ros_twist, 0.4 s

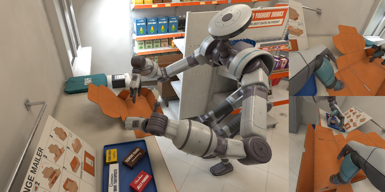R 750 -59 852, 0 0 -100, 56 83 -1, 46, tips 22 13 153, 21 103 155, 9 55 93. L 810 240 862, -19 -66 -72, -96 28 -1, 55, tips 21 -7 153, 22 -111 155, 9 -54 93. Base. Camera 916 999 1509, -18 -84 -52, -97 23 -3

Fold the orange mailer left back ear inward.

right_twist: {linear: {x: 0.002, y: -0.001, z: -0.006}, angular: {x: 0.00, y: 0.00, z: 0.00}}
right_gripper: {position: 0.046}
right_thumb: {thumb_x: 0.000, thumb_y: 0.000, thumb_z: 0.000}
right_index: {index_x: 0.000, index_y: 0.000, index_z: 0.000}
right_middle: {middle_x: 0.000, middle_y: 0.000, middle_z: 0.000}
left_twist: {linear: {x: 0.027, y: -0.057, z: -0.069}, angular: {x: 0.00, y: 0.00, z: 0.03}}
left_gripper: {position: 0.049}
left_thumb: {thumb_x: 0.000, thumb_y: -0.001, thumb_z: 0.000}
left_index: {index_x: -0.002, index_y: 0.002, index_z: 0.000}
left_middle: {middle_x: 0.000, middle_y: 0.000, middle_z: -0.003}
cmd_vel: {linear: {x: 0.000, y: 0.000}, angular: {z: 0.000}}
